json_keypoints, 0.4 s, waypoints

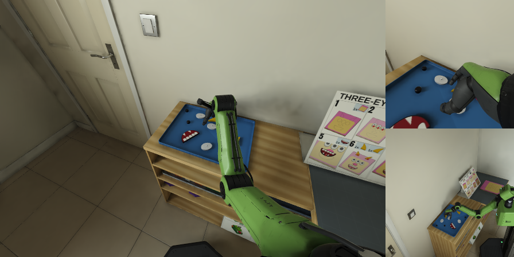R 671 -139 56, 14 30 -94, 92 -39 1, 36, tips 15 12 125, 15 81 126, 6 44 75, -10 40 66. Base. Head -7 46. Camera 130 -10 550, 69 -8 -72, -12 -99 0
{"arm": {"points": [654.7, -175.1, 169.7, 645.8, -128.4, 56.0, 697.1, -150.4, 56.7], "thumb": [15.2, 11.9, 124.6], "index": [15.1, 81.4, 125.6], "middle": [6.0, 43.9, 74.7], "ring": [-9.5, 39.9, 66.4]}, "base": [0.0, 0.0, 0.000], "head": [-0.116, 0.799]}

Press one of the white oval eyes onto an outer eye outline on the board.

{"arm": {"points": [649.6, -183.8, 181.6, 640.7, -138.3, 67.4, 691.9, -160.8, 68.1], "thumb": [15.2, 11.7, 124.6], "index": [15.1, 81.5, 125.6], "middle": [6.0, 44.0, 74.8], "ring": [-9.5, 39.9, 66.5]}, "base": [0.1, 0.0, 0.000]}
